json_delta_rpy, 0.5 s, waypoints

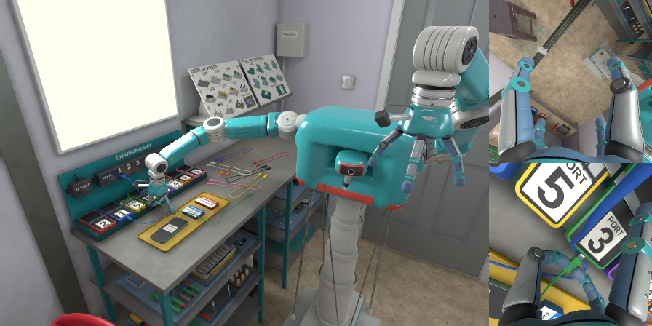R 432 -696 34, -5 -20 -98, -100 0 5, 7, tips 0 -10 110, 98 0 106, 0 11 110, -95 0 110. L 538 219 487, 0 -1 -100, 0 -100 1, 126, tips 0 73 123, 73 0 123, 0 -73 123, -73 0 123. Base. Camera 1131 238 741, -75 -51 -42, -56 83 -2

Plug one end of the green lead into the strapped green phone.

{"right": {"position": {"x": 0.5, "y": -4.0, "z": 2.3}, "rotation": {"roll": -0.6, "pitch": 0.2, "yaw": 0.3}, "grip": 0.00, "thumb": {"thumb_x": 0.0, "thumb_y": 10.5, "thumb_z": -8.2}, "index": {"index_x": 0.0, "index_y": 0.0, "index_z": 0.2}, "middle": {"middle_x": 0.0, "middle_y": -16.6, "middle_z": -13.1}, "ring": {"ring_x": -2.8, "ring_y": 0.0, "ring_z": -2.9}}, "left": {"middle": {"middle_x": 0.0, "middle_y": -0.1, "middle_z": 0.0}}}
